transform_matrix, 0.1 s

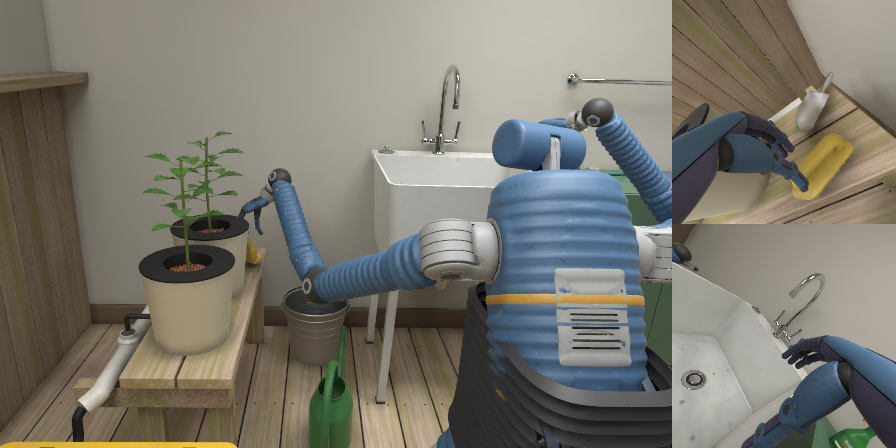R 675 -178 949, 35 19 -92, 80 44 40, 116, tips 15 -27 139, 23 111 142, 6 111 142, -11 112 137. L 854 796 584, 8 1 -100, 16 -99 0, 39, tips 15 -15 145, 22 -68 142, 6 -69 142, -11 -71 137. Camera -955 563 1244, 94 -4 -33, -3 -100 3
right matrix: -0.480 0.803 0.352 0.675 0.877 0.440 0.193 -0.178 0.000 0.401 -0.916 0.949; gripper: 0.116; thumb: 0.015 -0.027 0.139; index: 0.023 0.111 0.142; middle: 0.006 0.111 0.142; ring: -0.011 0.112 0.137
left matrix: 0.984 0.157 0.082 0.854 0.156 -0.988 0.009 0.796 0.082 0.004 -0.997 0.584; gripper: 0.039; thumb: 0.015 -0.015 0.145; index: 0.022 -0.068 0.142; middle: 0.006 -0.069 0.142; ring: -0.011 -0.071 0.137

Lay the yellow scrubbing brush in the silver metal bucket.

right matrix: -0.480 0.804 0.351 0.675 0.877 0.440 0.193 -0.178 0.000 0.401 -0.916 0.948
left matrix: 0.962 0.249 0.110 0.865 0.257 -0.965 -0.056 0.809 0.092 0.083 -0.992 0.573; gripper: 0.042; thumb: 0.015 -0.013 0.144; index: 0.022 -0.070 0.142; middle: 0.006 -0.070 0.142; ring: -0.011 -0.072 0.137
